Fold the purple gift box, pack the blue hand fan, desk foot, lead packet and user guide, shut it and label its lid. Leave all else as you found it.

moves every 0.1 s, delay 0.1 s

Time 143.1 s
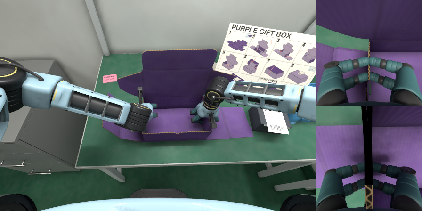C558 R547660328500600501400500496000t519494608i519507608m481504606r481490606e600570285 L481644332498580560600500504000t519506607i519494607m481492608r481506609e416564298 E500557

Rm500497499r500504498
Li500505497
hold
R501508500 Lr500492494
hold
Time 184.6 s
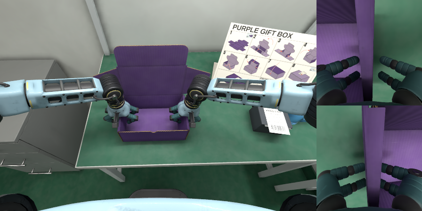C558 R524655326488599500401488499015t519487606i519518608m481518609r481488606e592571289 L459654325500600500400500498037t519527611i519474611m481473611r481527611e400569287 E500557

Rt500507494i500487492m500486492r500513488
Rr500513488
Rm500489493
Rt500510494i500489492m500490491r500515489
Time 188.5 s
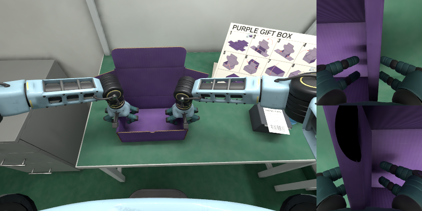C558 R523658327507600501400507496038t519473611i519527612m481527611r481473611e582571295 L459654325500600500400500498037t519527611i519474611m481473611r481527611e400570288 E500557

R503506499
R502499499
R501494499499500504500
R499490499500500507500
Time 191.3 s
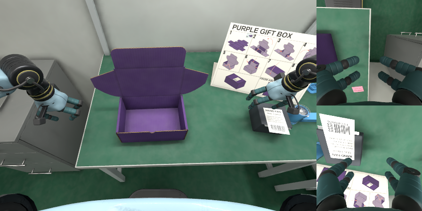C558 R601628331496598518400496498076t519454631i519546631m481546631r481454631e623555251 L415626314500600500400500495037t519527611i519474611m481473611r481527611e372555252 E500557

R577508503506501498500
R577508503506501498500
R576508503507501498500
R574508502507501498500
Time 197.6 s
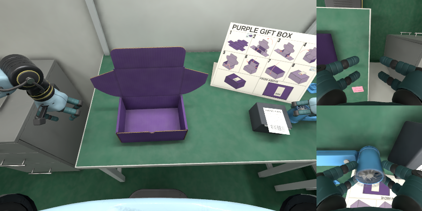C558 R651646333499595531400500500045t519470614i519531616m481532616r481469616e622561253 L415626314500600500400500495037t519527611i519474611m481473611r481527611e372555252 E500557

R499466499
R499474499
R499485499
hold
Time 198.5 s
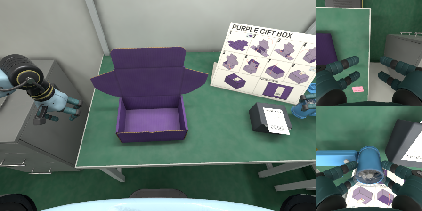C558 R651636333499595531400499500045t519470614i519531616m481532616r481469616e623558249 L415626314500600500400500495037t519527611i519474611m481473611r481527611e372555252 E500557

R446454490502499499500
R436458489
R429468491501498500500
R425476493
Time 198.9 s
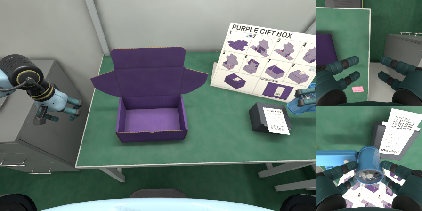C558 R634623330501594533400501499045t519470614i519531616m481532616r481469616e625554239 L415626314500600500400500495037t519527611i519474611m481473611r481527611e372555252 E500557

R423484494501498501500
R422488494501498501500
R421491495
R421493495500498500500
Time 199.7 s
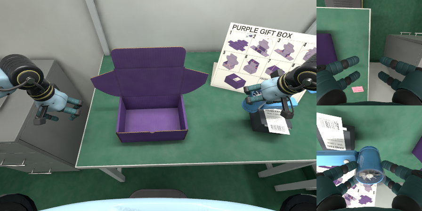C558 R582616327500594534400501496045t519470614i519531616m481532616r481469616e625554244 L415626314500600500400500495037t519527611i519474611m481473611r481527611e373555252 E500557

R422499499
R422499500
R422500501500498500500e470507562
R422500501500498501500
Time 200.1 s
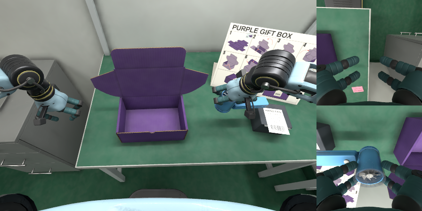C558 R556616327499594534400501494045t519470614i519531616m481532616r481469616e620557261 L415626314500600500400500495037t519527611i519474611m481473611r481527611e373555252 E500557

R423500502499497501500
R423500502
R423500503500498500500
R423500504500498500500e437505547
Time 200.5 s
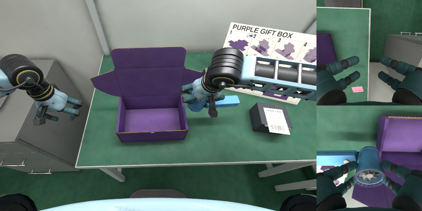C558 R530616328498595532400501492045t519470614i519531616m481532616r481469616e605559282 L415626314500600500400500495037t519527611i519474611m481473611r481527611e373555252 E500557

R423500505500497501500t500507498i500488497m500484493e434503540
R423500507499497501500
R424500508499497501500
R425501510500497501500
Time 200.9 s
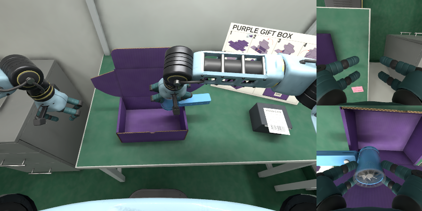C558 R504617330498595531401501489045t519470615i519531616m481532616r481469616e584561296 L415626314500600500400500495037t519527611i519474611m481473611r481527611e373555252 E500557

R430509510500497501500
R440520510
R460541507500498501500
R481558504
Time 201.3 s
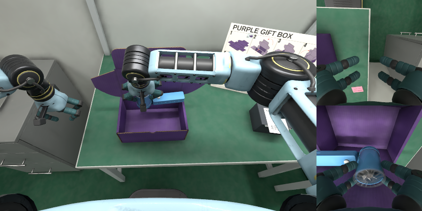C558 R481621334497595530401501486045t519470615i519531616m481532616r481469616e560564301 L415626314500600500400500495037t519527611i519474611m481473611r481527611e373555252 E500557

R496565501
R502563500
R503551499e493521493
R503538499e495515495
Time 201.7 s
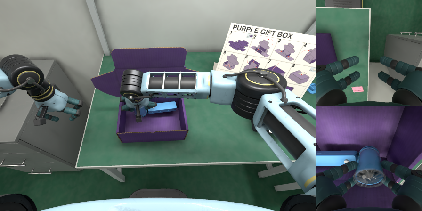C558 R478642334496595530401500486045t519470615i519531616m481532616r481469616e553573299 L415626314500600500400500495037t519527611i519474611m481473611r481527611e373555252 E500557

R503522499e497508497
hold
hold
hold
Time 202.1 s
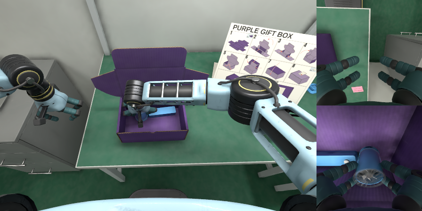C558 R478649335496595531401500485045t519470615i519531616m481532616r481469616e552577297 L415626314500600500400500495037t519527611i519474611m481473611r481527611e373555252 E500557

hold
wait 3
R502500499
R503500499
hold
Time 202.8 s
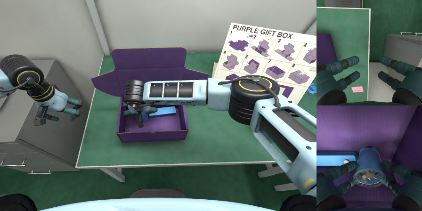C558 R478649335496595531401500485045t519470615i519531616m481532616r481469616e552577298 L415626314500600500400500495037t519527611i519474611m481473611r481527611e373555252 E500557

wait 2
Rt500506498i500492498m500489496r500511496
Rt500502500i500497500m500496499r500504499
Rt500498501i500502501m500502501r500498501
R501500499t500495504i500505504m500505504r500495504
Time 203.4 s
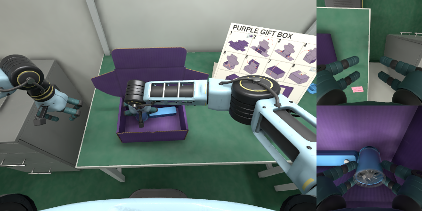C558 R479649335495595530401500486045t519470615i519531616m481532616r481468616e552577298 L415626314500600500400500495037t519527611i519474611m481473611r481527611e373555252 E500557

Rt500492507i500506508m500506508r500494508
Rt500491514i500508514m500507514r500493514
Rt500494510i500507510m500507510r500493510
Rt500496506m500504505
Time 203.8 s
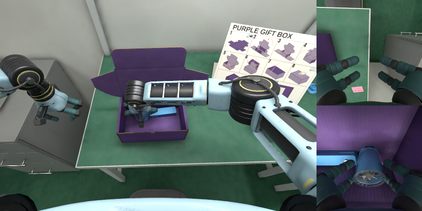C558 R479650335496595531401500485061t519461623i519538624m481539624r481462624e552577297 L415626314500600500400500495037t519527611i519474611m481473611r481527611e373555252 E500557

R501495499i500502501r500498501
R501473499i500501500
R505450499
R521441495499499500500
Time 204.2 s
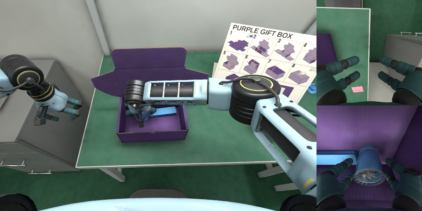C558 R479648335496595531401500485069t519457629i519542630m481543629r481457630e553576298 L415626314500600500400500495037t519527611i519474611m481473611r481527611e373555252 E500557

R540448490497497499500
R560465486495494498500
R572478484494493498500e569484491
R578488483494492497500e573486483 L501499499
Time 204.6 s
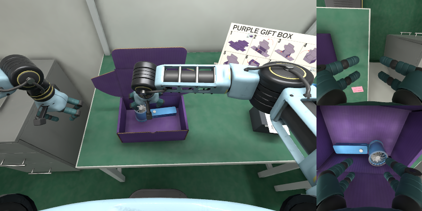C558 R489630332495596529402500482070t519457629i519543630m481543629r481457630e566568300 L415626314500600500400500495037t519527611i519474611m481473611r481527611e373555252 E500557

R580493481494492497500e570488476
R580497480495491497500e569489468
R580499480495491498500
R580500480495490498500
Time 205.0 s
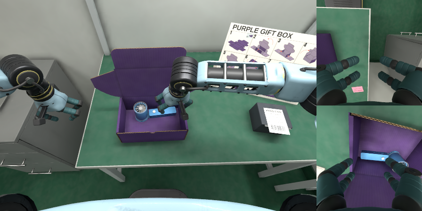C558 R514627327495597522404501473070t519457629i519543630m481543629r481457630e590564293 L415626314500600500400500495037t519527611i519474611m481473611r481527611e373555252 E500557

R580501479495490498500
R580502478495489497500
R580504477495489498500
R580505477496489498500
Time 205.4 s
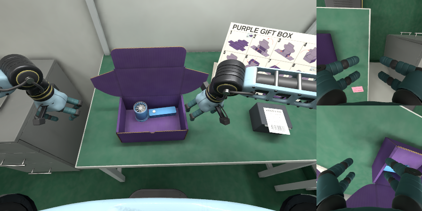C558 R540627320494598517408501462070t519457629i519543630m481543629r481457630e610561276 L415626314500600500400500495037t519527611i519474611m481473611r481527611e373555252 E500557

R579505477496488498500
R579506476496488497500
R578506476496487497500
R578507475497487498500
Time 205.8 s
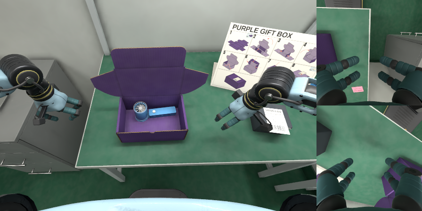C558 R563629314494599513413501451070t519457629i519543630m481543629r481457630e622557253 L415626314500600500400500495037t519527611i519474611m481473611r481527611e373555252 E500557

R578508474497487498500
R578508474497487498500
R577509473497486497500e500492459
R576510474498485497500e498494465
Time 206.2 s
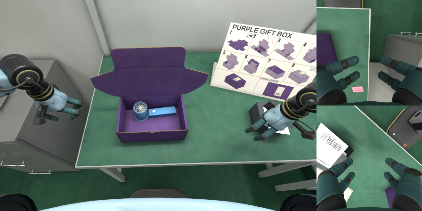C558 R592631305494600508423500437070t519457629i519543630m481543629r481457630e625553234 L415626314500600500400500495037t519527611i519474611m481473611r481527611e372555252 E500557

R576511474498484497500e498496471
R576511474498484497500e498498479
R575512474498484497500
R575514475498483497500
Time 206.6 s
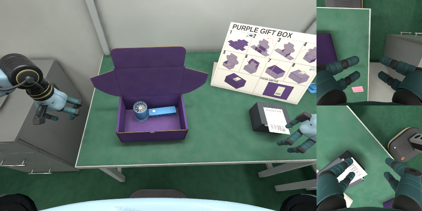C558 R618635297495600504435500424070t519457629i519543630m481543629r481457630e625551223 L415626314500600500400500495037t519527611i519474611m481473611r481527611e373555252 E500557

R575516476498483497500
R574518477498482497500
R572519479499482497500
R564518482499483496500
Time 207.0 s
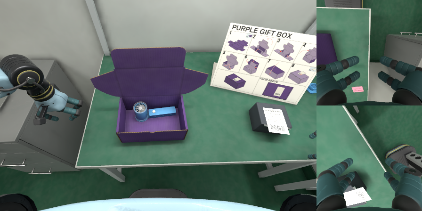C558 R643641289497600501451499413070t519457629i519543630m481543629r481457630e624552223 L415626314500600500400500495037t519527611i519474611m481473611r481527611e372555252 E500557

R553515486499486496500
R534510491499491497500
R517505496500495498500
R504501499
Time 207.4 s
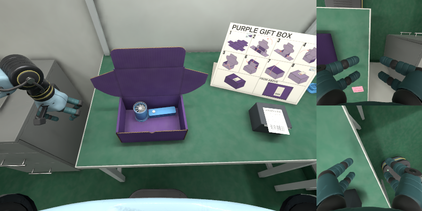C558 R662646284499600500467499406070t519457629i519543630m481543629r481457630e625553229 L415626314500600500400500495037t519527611i519474611m481473611r481527611e372555252 E500557

hold
hold
hold
hold
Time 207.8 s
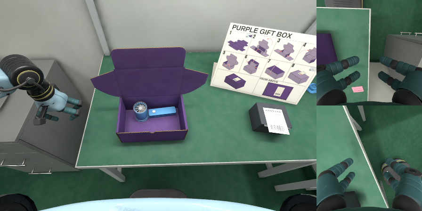C558 R664647283500600500468500405070t519457629i519543630m481543629r481457630e625554229 L415626314500600500400500495037t519527611i519474611m481473611r481527611e372555252 E500557

R498500500
R497500500
hold
R498499499
hold
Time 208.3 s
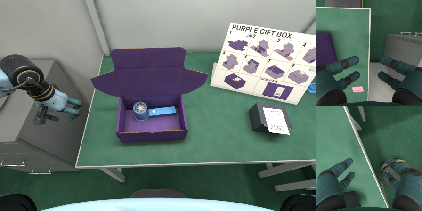C558 R663647284500600500468500405070t519457629i519543630m481543629r481457630e625554229 L415626314500600500400500495037t519527611i519474611m481473611r481527611e372555252 E500557

hold
B500499501
B499494505
B499485512
B498476519
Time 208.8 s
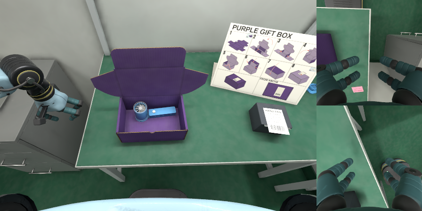C558 R663647284500600500468500405070t519457629i519543630m481543629r481457630e626553229 L415626314500600500400500495037t519527611i519474611m481473611r481527611e373555252 E500557

B498467526
B497460532
B497452539
B496446543
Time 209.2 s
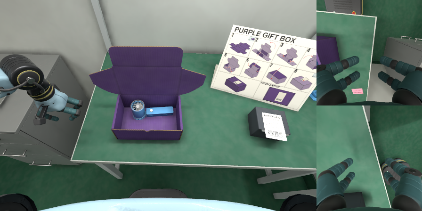C558 R663646284500600500468500405070t519457629i519543630m481543629r481457630e626553229 L415626314500600500400500495037t519527611i519474611m481473611r481527611e373555252 E500557

B496441547
B497438550
B497435553
B497433554
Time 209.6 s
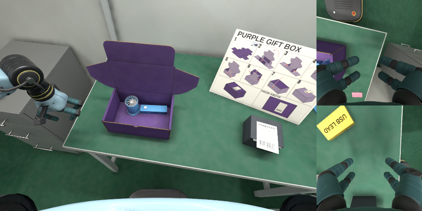C558 R663647284500600500468500405070t519457629i519543630m481543629r481457630e625553229 L415626314500600500400500495037t519527611i519474611m481473611r481527611e373555253 E500557

B496432554
B497434553
B497436552
B497440549
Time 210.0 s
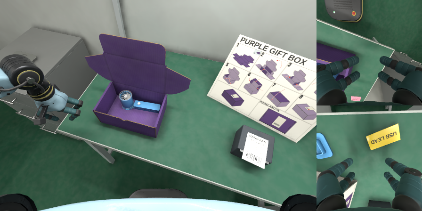C558 R663647284500600500468500405070t519457629i519543630m481543629r481457630e625553229 L415626314500600500400500495037t519527611i519474611m481473611r481527611e372555253 E500557

B496445545
B497451540
B497457534
B498464528
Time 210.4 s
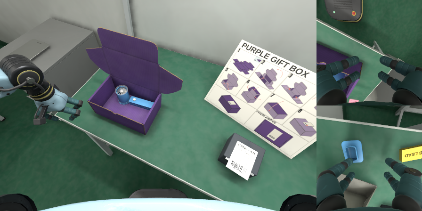C558 R663647284500600500468500405070t519457629i519543630m481543629r481457630e624553229 L414626314500600500400500495037t519527611i519474611m481473611r481527611e372555252 E500557

B498473522
B498482515
B499491507
hold
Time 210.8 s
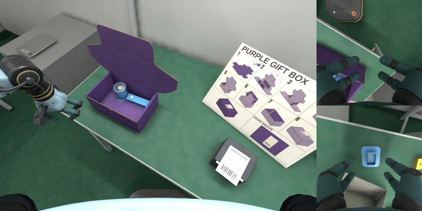C558 R662647284500600500468500405070t519457629i519543630m481543629r481457630e624553229 L414626314500600500400500495037t519527611i519474611m481473611r481527611e371555252 E500557

hold
hold
hold
hold
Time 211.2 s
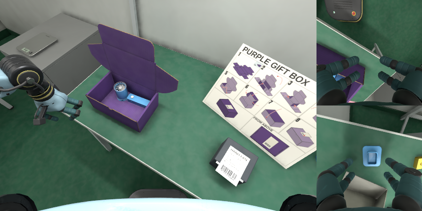C558 R663646284500600500468500405070t519457629i519543630m481543629r481457630e626553229 L415626314500600500400500495037t519527611i519474611m481473611r481527611e373555252 E500557

hold
hold
hold
R499513494500501500500t500504493i500493489m500492489r500507489
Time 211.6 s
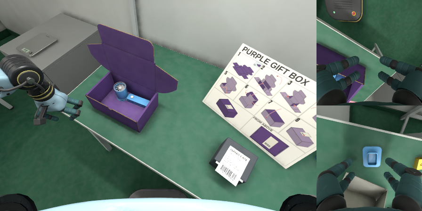C558 R663647284500600500468500405070t519457629i519543630m481543629r481457630e625553229 L415626314500600500400500495037t519527611i519474611m481473611r481527611e372555252 E500557

R500526490t500515483i500485483m500485483r500515483
R501534490t500508496i500495500m500495500r500505500
R501533493t500499498i500500496m500499496r500500496
R500528497t500503494i500497494m500496494r500503494
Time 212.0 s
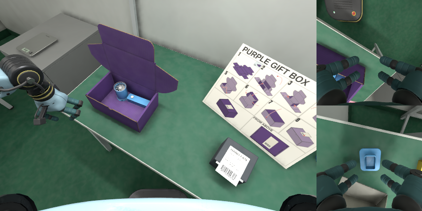C558 R663654281500600500467500405048t518468618i519532620m481533619r481468619e625555232 L415626314500600500400500495037t519527611i519474611m481473611r481527611e372555252 E500557

R499522498t500502494i500498494m500498494r500502494
R499513499t500505494i500495494m500496494r500505494
Rt500501500i500499499m500499499r500501499
Rt500505498i500493497m500493497r500507497
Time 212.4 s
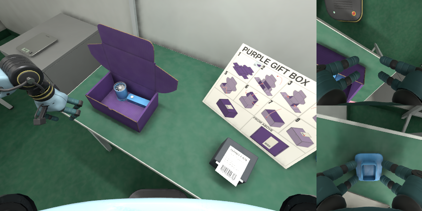C558 R663661281500600500468500405046t519469615i519532616m481531616r481468616e625557237 L415626314500600500400500495037t519527611i519474611m481473611r481527611e372555252 E500557

Rt500501499i500498499m500498499r500502499
Rt500504498i500494498m500493498r500507498
Rt500506498i500489496m500489496r500512496
Rt500506497i500488495m500490496r500513495
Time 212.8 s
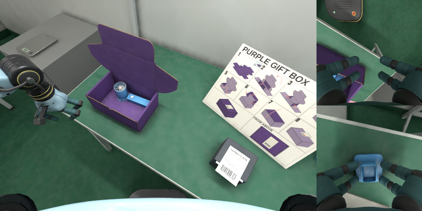C558 R663662281500600500468500405040t519473613i519529614m481527614r481470615e625557237 L415626314500600500400500495037t519527611i519474611m481473611r481527611e372555252 E500557

Rt500503498i500495497m500495497r500508496
R499500499t500502498i500497498m500497498r500504497
Rr500503498
R499500499
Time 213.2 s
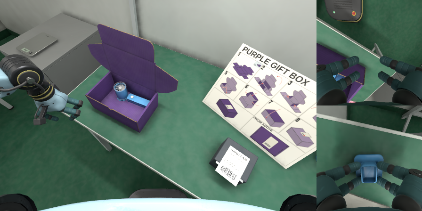C558 R663662281500600500468500405029t519477611i519522612m481522611r481477612e625557237 L415626314500600500400500495037t519527611i519474611m481473611r481527611e372555252 E500557

hold
R500500499
hold
R500501499
hold
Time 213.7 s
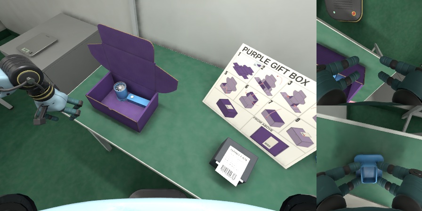C558 R663663281500600500468500405029t519477610i519522611m481522611r481477612e625558237 L415626314500600500400500495037t519527611i519474611m481473611r481527611e372555252 E500557

Rt500501500
R499497499
R500492499
R498478498
R496459496500497500500t500502499
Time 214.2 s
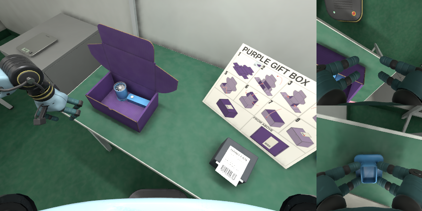C558 R663662281500600500468500405029t519477611i519522611m481522611r481477612e625557237 L415626314500600500400500495037t519527611i519474611m481473611r481527611e372555252 E500557

R488450487498489501500
R476454474494475502500e495482453
R464465465491463503500e492484454
R457473463490456504500
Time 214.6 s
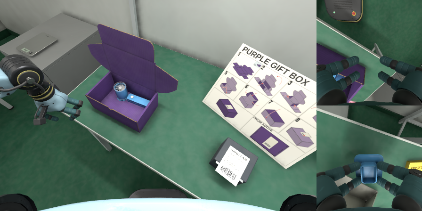C558 R659647276500600496483496401029t519477611i519522611m481522611r481477612e625552225 L415626314500600500400500495037t519527611i519474611m481473611r481527611e372555252 E500557

R453477466490454506500
R451479471491454508500r500503499
R449481478492453510500
R447484483493453511500e493491484
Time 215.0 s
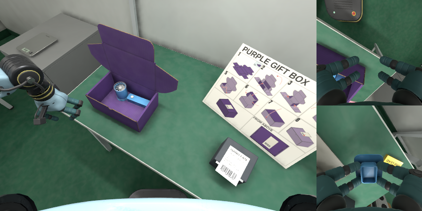C558 R643639265499599485535487407029t519477611i519522611m481522611r481477612e622546212 L415626314500600500400500495037t519527611i519474611m481473611r481527611e372555253 E500557

R445486489494453512500e495494489
R445487494495454512500e497496493
R444488499496454513500e500498501
R443490504497454513500e503500508
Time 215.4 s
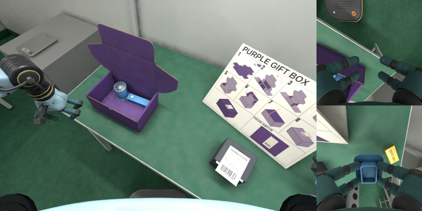C558 R626634262497597478579488440029t519477611i519522611m481522611r481477612e619543208 L415626314500600500400500495037t519527611i519474611m481473611r481527611e373555253 E500557

R442492509498454514500e506503515
R442494514499454514500e509507521
R441495518500454514500e510512529
R441496522501454514500e511515536
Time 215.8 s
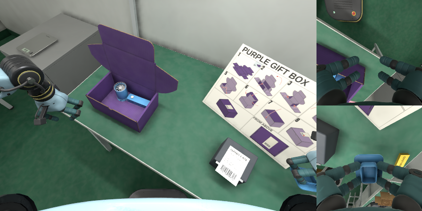C558 R607632265496596474599501489029t519477611i519522611m481522611r481477612e621544211 L415627314500600500400500495037t519527611i519474611m481473611r481527611e373555253 E500557

R440497525501454514500e511519544
R440498529502455514500
R439499531503455513500
R439500534504455513500
